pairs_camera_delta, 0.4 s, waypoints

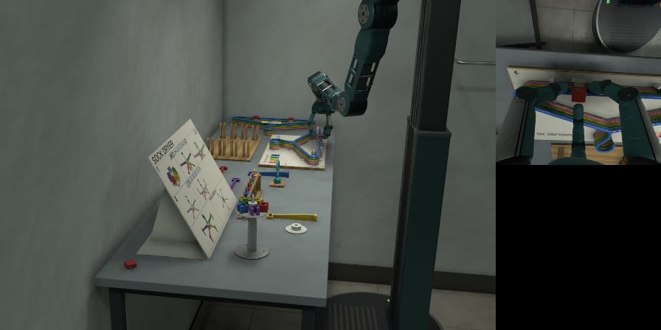R 311 -130 2485, -4 95 30, -57 23 -79, 41, tips 0 -28 152, 25 14 152, -25 14 152. Base. Camera 1528, 1 -95 -30

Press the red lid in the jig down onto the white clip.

position x=-3 y=-14 z=-5 grip=+1 thumb thumb_x=+0 thumb_y=+0 thumb_z=+0 index index_x=+0 index_y=+0 index_z=+0 middle middle_x=+0 middle_y=+0 middle_z=+1 | base forward=+0 left=+0 turn_left=+0.0
